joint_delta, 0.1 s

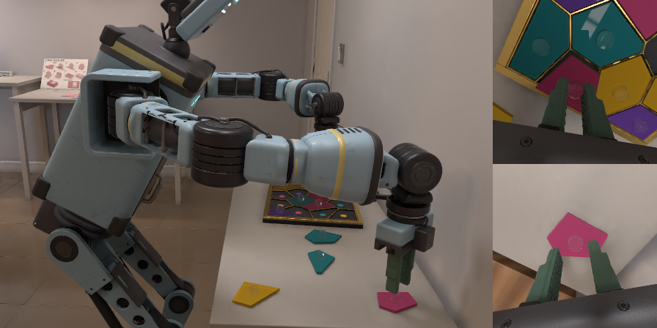R joints 116 56 -92 64 -89 86 -128, 587 -496 46, 0 0 -100, 70 72 1, 30. L joints 116 26 -92 92 -92 87 -9, 531 106 47, 0 0 -100, -96 -27 0, 16. Torso joints 392. Base. Camera 334 -1221 472, -2 96 -29, 100 3 2

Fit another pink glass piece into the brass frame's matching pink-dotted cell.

R483499500499497481499500 L492500496499492492504484 B500500500
